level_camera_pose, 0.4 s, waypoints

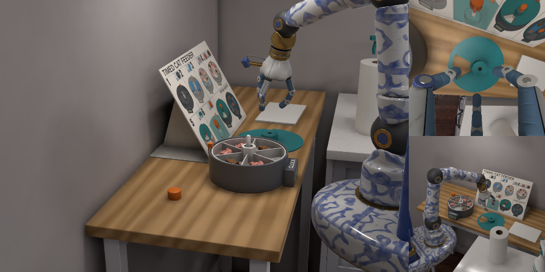R 184 500 1596, -15 97 21, 55 -10 83, 64, tips 0 -40 147, 35 20 147, -34 20 147. Base. Camera 641, -1 36 93, 100 2 0
R546625649485597521555490583064t500500500i500500500m500500500 B500500500

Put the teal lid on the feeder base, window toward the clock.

R548636658496598518559488580064
